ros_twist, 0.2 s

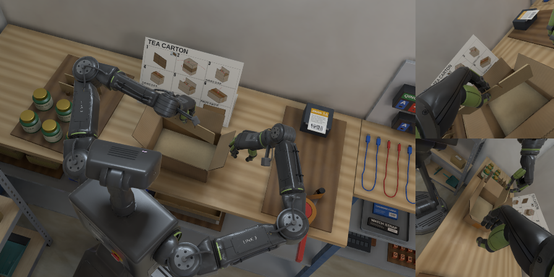R 481 -86 242, -1 0 -100, -33 94 0, 30, tips 15 24 124, 21 69 125, 4 69 125, -12 70 121, -28 72 109. L 444 153 271, 0 1 -100, -98 -18 0, 0, tips 16 -39 124, 24 -52 125, 6 -52 125, -10 -42 56, -22 -41 51. Base. Camera -219 -421 1582, 43 30 -85, 66 -75 7

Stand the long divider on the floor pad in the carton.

right_twist: {linear: {x: 0.000, y: 0.000, z: 0.000}, angular: {x: 0.00, y: 0.00, z: 0.00}}
right_gripper: {position: 0.021}
right_thumb: {thumb_x: 0.000, thumb_y: 0.026, thumb_z: -0.002}
right_index: {index_x: 0.000, index_y: -0.019, index_z: -0.003}
right_middle: {middle_x: 0.000, middle_y: -0.022, middle_z: 0.000}
right_ring: {ring_x: 0.000, ring_y: -0.025, ring_z: 0.000}
right_little: {little_x: 0.000, little_y: -0.025, little_z: 0.000}
left_twist: {linear: {x: 0.005, y: -0.002, z: -0.060}, angular: {x: 0.06, y: -0.10, z: -0.04}}
left_gripper: {position: 0.000}
left_thumb: {thumb_x: 0.000, thumb_y: 0.000, thumb_z: 0.000}
left_index: {index_x: 0.000, index_y: 0.000, index_z: 0.000}
left_middle: {middle_x: 0.000, middle_y: 0.000, middle_z: 0.000}
left_ring: {ring_x: 0.000, ring_y: 0.000, ring_z: 0.000}
left_little: {little_x: 0.000, little_y: 0.000, little_z: 0.000}
cmd_vel: {linear: {x: 0.000, y: 0.000}, angular: {z: 0.00}}
